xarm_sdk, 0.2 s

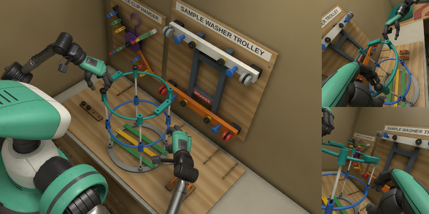R 447 -185 1137, 23 58 -78, 73 43 53, 36, tips 15 22 124, 24 72 125, 7 72 125, -10 40 66, -21 39 59. L 377 127 1240, 3 -5 -100, -65 76 -6, 31, tips 15 -24 124, 24 -69 125, 6 -70 126, -10 -40 66, -21 -39 60. Base. Camera -187 -659 2204, 51 43 -75, 69 -73 6
right.set_servo_cartesian([446.8, -184.5, 1137.2, 145.9, -19.1, 132.8])
right.set_gripper_position(315)
right.move_thumb(15.2, 21.7, 124.1)
right.move_index(24.0, 72.2, 125.4)
right.move_middle(6.7, 72.3, 124.8)
right.move_ring(-9.9, 40.2, 65.7)
right.move_little(-21.0, 39.3, 59.2)
left.set_servo_cartesian([377.1, 126.5, 1239.7, -176.6, -0.7, -139.7])
left.set_gripper_position(271)
left.move_thumb(14.9, -23.9, 124.2)
left.move_index(23.8, -68.8, 125.1)
left.move_middle(6.2, -70.2, 125.5)
left.move_ring(-10.0, -40.0, 65.8)
left.move_little(-21.2, -38.8, 59.5)
base.move(0.0, 0.0, 0.0)

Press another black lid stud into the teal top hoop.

right.set_servo_cartesian([446.7, -184.5, 1137.2, 145.9, -19.1, 132.8])
right.set_gripper_position(314)
right.move_thumb(15.3, 21.8, 124.1)
right.move_index(24.1, 72.4, 124.7)
right.move_ring(-10.0, 40.2, 65.8)
right.move_little(-21.4, 39.3, 58.5)
left.set_servo_cartesian([376.5, 126.8, 1249.4, -176.7, -0.8, -139.6])
left.set_gripper_position(261)
left.move_thumb(15.1, -23.4, 124.1)
left.move_index(23.6, -69.3, 125.7)
left.move_middle(6.2, -68.0, 124.9)
left.move_ring(-10.1, -40.1, 65.4)
left.move_little(-21.5, -39.6, 58.7)
base.move(0.1, 0.0, 0.0)
